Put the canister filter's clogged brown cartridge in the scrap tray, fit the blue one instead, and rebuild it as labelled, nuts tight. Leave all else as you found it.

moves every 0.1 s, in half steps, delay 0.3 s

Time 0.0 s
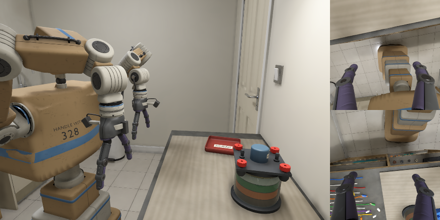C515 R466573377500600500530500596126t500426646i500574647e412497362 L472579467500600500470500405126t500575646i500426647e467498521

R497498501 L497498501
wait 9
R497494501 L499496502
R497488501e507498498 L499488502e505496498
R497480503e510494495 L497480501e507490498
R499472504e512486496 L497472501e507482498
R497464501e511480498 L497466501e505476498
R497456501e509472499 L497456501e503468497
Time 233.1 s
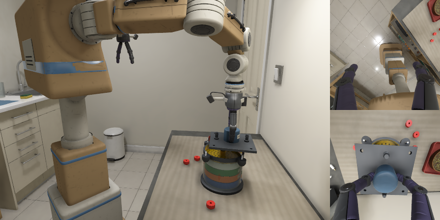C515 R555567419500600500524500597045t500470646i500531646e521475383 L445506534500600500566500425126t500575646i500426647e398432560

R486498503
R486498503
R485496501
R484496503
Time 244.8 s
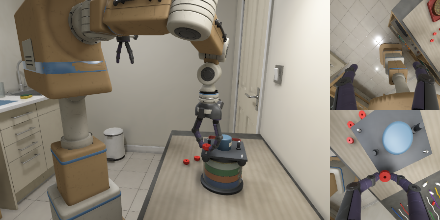C515 R533572409500600500570500429019t500482646i500517646e513479367 L445506534500600500566500425126t500575646i500426647e398432560

Ri500494498
hold
hold
Rt500506498i500491497
Rt500507497i500489496
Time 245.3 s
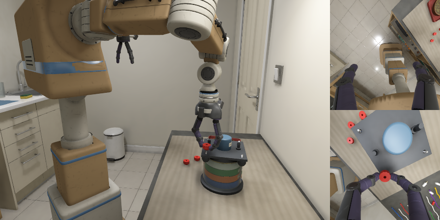C515 R533572410500600500570500429020t500482646i500518647e513479367 L445506534500600500566500425126t500575646i500426647e398432560

Ri500488496
Rt500508498
Rt500509497i500485495
Rt500511496i500484494
Rt500509497i500486495
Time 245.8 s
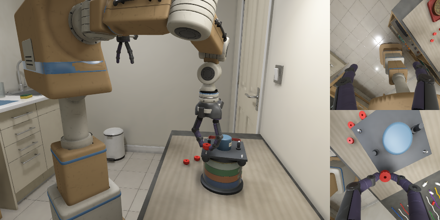C515 R533572410500600500570500429019t500482645i500518646e513479367 L445506534500600500566500425126t500575646i500426647e398432560

R498498499t500508497i500489496
R498500499t500507498i500490497
R498500499t500506498i500491497
R498502499
R498502499t500505498i500492497
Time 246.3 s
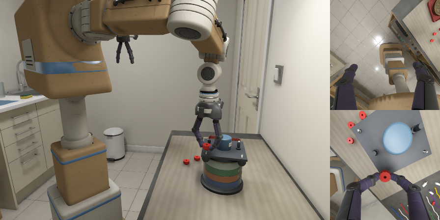C515 R533572409500600500570500429019t500482646i500517646e513479367 L445506534500600500566500425126t500575646i500426647e398432560

R496502499i500493498
R496502500
R497502501t500506498i500492497
R497504501t500506498i500490496
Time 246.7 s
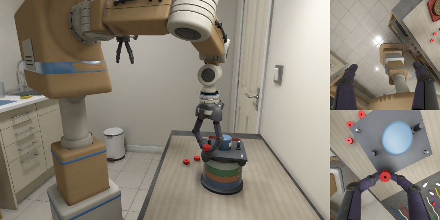C515 R533573409500600500570500429019t500482646i500518647e513479367 L445506534500600500566500425126t500575646i500426647e398432560

R496504499t500507498i500487496
R498496499t500510497i500484494
Ri500483494
Rt500511496
